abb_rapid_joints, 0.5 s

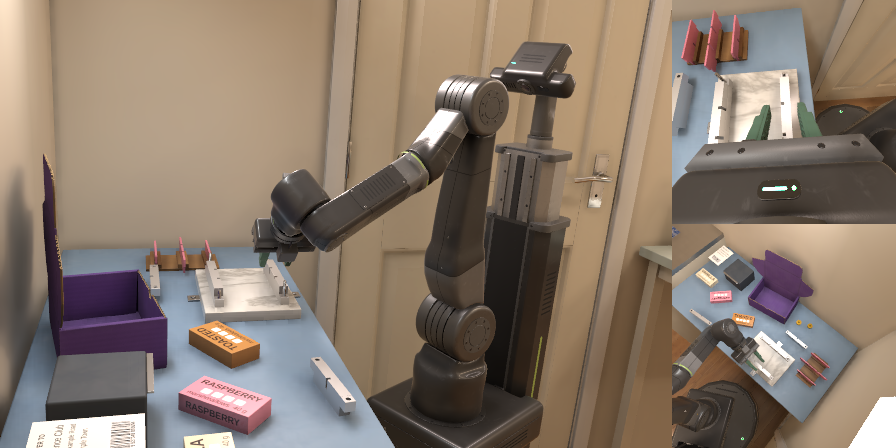R joints 9 11 104 -42 84 121, 328 -244 76, -33 -62 -71, -88 47 0, 38. Torso joints 220. Base. Camera 1125 685 487, -69 -67 -26, -71 70 7
MoveAbsJ [9.3,10.6,104.4,-42.0,84.4,120.6], vmax, fine, tool0;
g_MoveTo 37.7;
Set_torso [220.4];
Set_base [0.0,0.0,0.0];

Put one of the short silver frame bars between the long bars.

MoveAbsJ [18.3,18.6,85.0,-34.4,84.5,105.6], vmax, fine, tool0;
Set_base [0.0,-0.2,0.0];
